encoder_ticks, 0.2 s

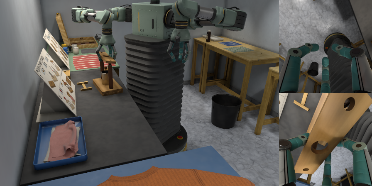R joints 93 22 -89 117 -125 112 82, 404 -53 195, 2 -3 -100, -91 40 -3, 54, tips 0 -47 146, 21 20 144, -20 20 143. L joints 118 82 -100 124 -123 128 -38, 337 415 270, 0 0 -100, 81 -58 0, 36, tips 0 26 147, 23 -14 147, -22 -13 147. Torso joints 367. Base. Camera 1297 1033 607, -67 -62 -42, -68 74 -1
3105,2303,1034,3383,629,3326,2982,54,0,-47,146,21,20,144,-20,20,143,3388,2980,905,3453,650,3499,1611,36,0,26,147,23,-14,147,-22,-13,147,367,0,0,2048

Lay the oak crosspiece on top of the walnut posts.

3097,2304,1029,3386,622,3321,2987,35,0,-33,144,19,11,142,-18,11,142,3388,2981,905,3454,650,3499,1611,36,0,26,147,23,-14,147,-22,-13,147,367,0,0,2048
